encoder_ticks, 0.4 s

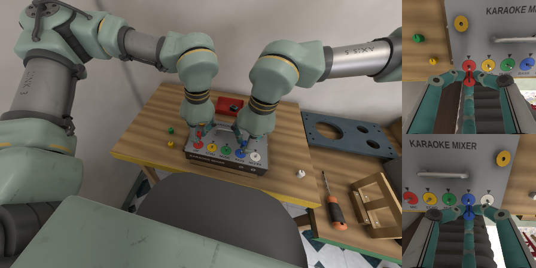R joints 112 21 -102 120 -101 91 5, 379 -48 120, -1 0 -100, -46 -89 0, 15, tips 0 -15 146, 13 8 146, -14 8 146. L joints 107 31 -98 125 -108 100 0, 378 103 119, 0 0 -100, 47 -88 0, 15, tips 0 16 146, 13 -8 145, -13 -8 146. Torso joints 266. Base. Camera 99 19 494, 59 16 -79, 25 -97 0
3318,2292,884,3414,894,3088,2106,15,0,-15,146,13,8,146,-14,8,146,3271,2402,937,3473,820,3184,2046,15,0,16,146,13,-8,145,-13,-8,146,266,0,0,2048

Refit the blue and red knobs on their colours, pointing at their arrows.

3281,2286,864,3390,895,3077,2077,0,0,0,138,-6,-4,134,5,-3,134,3234,2405,922,3457,817,3163,2014,0,0,2,139,-3,4,135,5,3,135,266,0,0,2048
